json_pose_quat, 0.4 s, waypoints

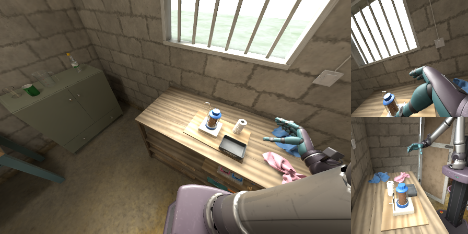R 395 -191 377, 59 67 -44, 80 -52 29, 96, tips 15 -11 123, 21 104 125, 4 105 125, -13 105 122, -28 104 103. Base. Camera 17 168 796, 65 13 -75, 20 -98 0
{"arm": {"position": [0.395, -0.191, 0.377], "rotation": [0.135, -0.707, -0.471, -0.509], "gripper": 0.096, "thumb": [0.015, -0.011, 0.123], "index": [0.021, 0.104, 0.125], "middle": [0.004, 0.105, 0.125], "ring": [-0.013, 0.105, 0.122], "little": [-0.028, 0.104, 0.103]}, "base": [0.000, 0.000, 0.000]}

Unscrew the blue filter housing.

{"arm": {"position": [0.447, -0.146, 0.355], "rotation": [0.193, -0.700, -0.547, -0.416], "gripper": 0.087, "thumb": [0.015, -0.002, 0.125], "index": [0.021, 0.098, 0.125], "middle": [0.004, 0.100, 0.125], "ring": [-0.012, 0.097, 0.122], "little": [-0.028, 0.098, 0.106]}}
